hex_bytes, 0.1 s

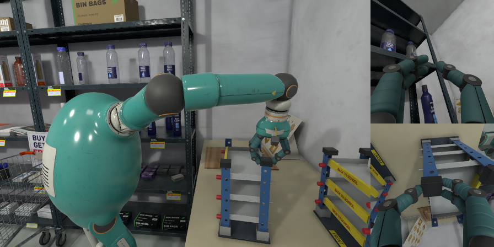R 244 251 604, 0 95 31, -97 -8 24, 29, tips 0 -24 146, 12 23 147, -12 23 146. L -339 219 1251, 54 -83 16, 63 26 -73, 13, tips 0 15 145, 12 -15 146, -12 -15 146. Base. Camera 539, -1 21 98, 100 3 0

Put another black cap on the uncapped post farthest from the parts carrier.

80A7FA81E82881A7F3E308008117EC8008008008007F97F3800800800800800800E5F800800800800800800800800800800800800
